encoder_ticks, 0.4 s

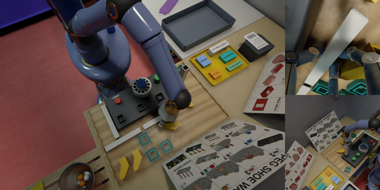R joints -33 49 -17 87 9 51 14, 539 155 29, -6 -14 -99, 100 0 -6, 25, tips 0 -25 146, 15 11 144, -14 11 144. Torso joints 520. Base. Camera 660 16 726, -37 14 -92, 48 88 -6
1678,2605,1851,3041,2148,2632,2212,25,0,-25,146,15,11,144,-14,11,144,520,0,0,2048

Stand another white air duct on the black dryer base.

1714,2555,1877,3064,2170,2637,2167,9,0,-15,143,9,5,142,-9,5,141,520,0,0,2048
